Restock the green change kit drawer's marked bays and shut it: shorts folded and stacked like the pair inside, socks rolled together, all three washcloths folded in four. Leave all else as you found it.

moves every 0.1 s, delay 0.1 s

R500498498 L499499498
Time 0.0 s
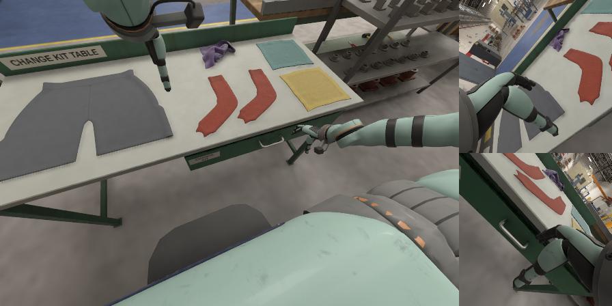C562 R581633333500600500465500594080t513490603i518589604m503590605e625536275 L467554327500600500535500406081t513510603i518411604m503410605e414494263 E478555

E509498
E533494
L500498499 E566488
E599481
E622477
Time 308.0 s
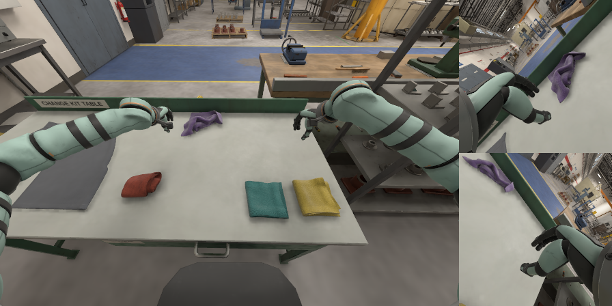C549 R564593351500600500485500599039t513513604i518565605m504566605e617564274 L440600374500597526498526403044t513489605i518432605m503432605e387560285 E500542

L503503514t500499500
L503506517500501500500i500501500m500501500
L503508519501501500500i500501500m501500500
L503509519501501500500t500495499i500503500m500502500
L503509518500502500500t500498500i500502500m500502500
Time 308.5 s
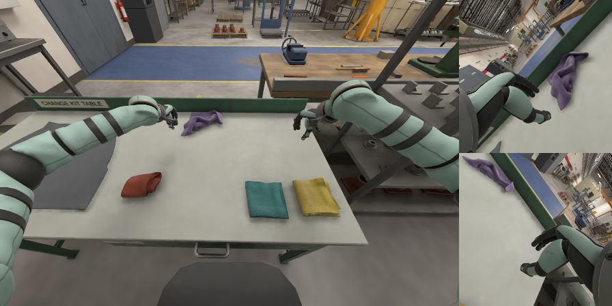C549 R564593351500600500485500599039t513513604i518565605m504566605e617564273 L442604384501597526496526403042t513488605i518433605m504433605e393562290 E500542

L503510517t500494499i500504500
L502511516501501500500t500501500i500501500
L502512514501501500500t500501500m500501500
L502513513501501500500t500501500m500499500
L502513513501501500500m500501500
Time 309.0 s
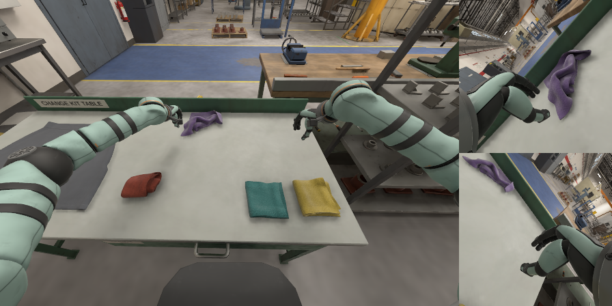C549 R564593351500600500485500599039t513513604i518565605m504566605e617564273 L443612393502597525493525404037t513485604i517436605m503435605e402566295 E500542

L501513512500501500500m500500501
L501513511500501500500t500496500i500503500m500502500
L501514510499501500500t500500501i500501500
L501516509498501500500
L501518509498501500500t500502500
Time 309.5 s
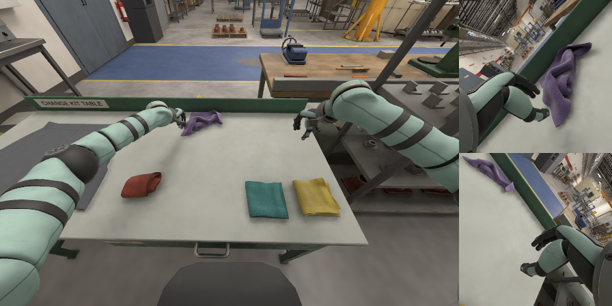C549 R564593351500600500485500599039t513513604i518565605m504566605e617564273 L444620400502597524491524403035t513484605i517437605m503436605e412569299 E500542

L501519506498501501500
L501518502
L500516499499500500500
L499514498
L499510497
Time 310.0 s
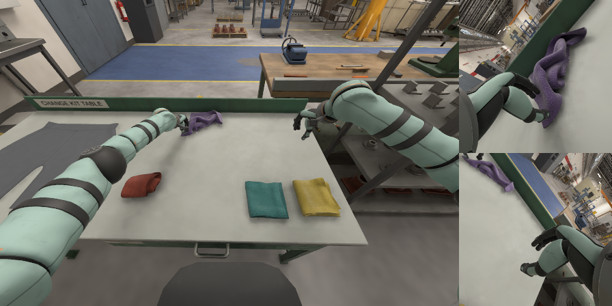C549 R564593351500600500485500599039t513513604i518565605m504566605e617564273 L444631403502598520490520403036t513485604i517437605m503436605e426573302 E500542

L500505497
hold
hold
hold
hold
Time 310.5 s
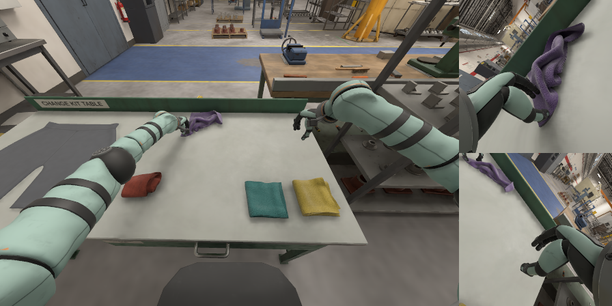C549 R564593351500600500485500599039t513513604i518565605m504566605e617564274 L444633404502598520490520403035t512484604i517437605m503436605e431575303 E500542

L499501497t501498500i500503500m500503500
Lt500496500i500505500m500505500
hold
Lt500497500i500505500m500505500
Lt500497500i500505500m500505500
Li500505500m500505500
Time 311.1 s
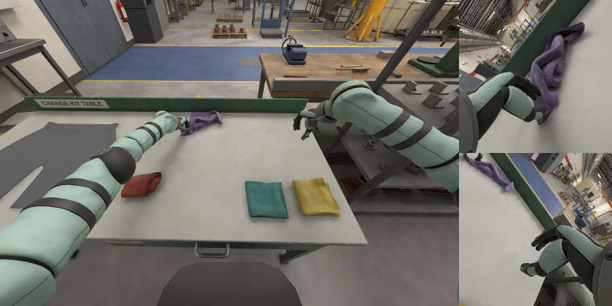C549 R564593351500600500485500599039t513513604i518565605m504566605e617564274 L444634404502598520490520403026t512480604i517442605m503441605e431575302 E500542

L500500497t500498501i500505500m500505500
Lt500498501i500505500m500505500
Lt500498501i500505500m500505500
Lt501496500i500505500m500505500
Lt501495500i500506500m500505500
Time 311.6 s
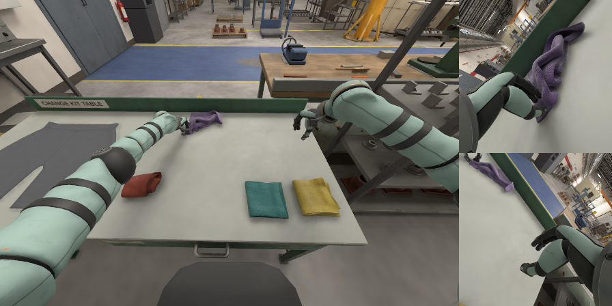C549 R564593351500600500485500599039t513513604i518565605m504566605e617564274 L444634404502598520490520403015t512476604i517449606m503449605e431575302 E500542

Lt500495500i500506500m500505500
Lt500495500i500507500m500505500
Lt500495500i500508499m500505500
Lt500494500i500505499m500506500
Lt500493500i500504499m500506500
